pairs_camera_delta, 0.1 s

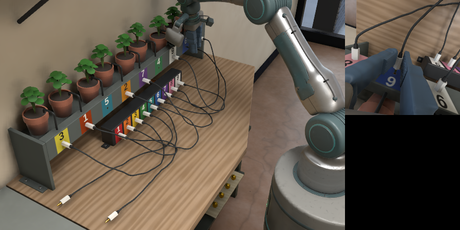R 86 -262 1654, 11 70 71, -50 66 -57, 12. Base. Camera 886, 1 -81 -58

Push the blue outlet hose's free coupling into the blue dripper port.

position x=-8 y=-4 z=+4 rotation rx=+0.1 ry=-0.1 rz=+0.0 grip=-12 | base forward=+0 left=+0 turn_left=+0.0
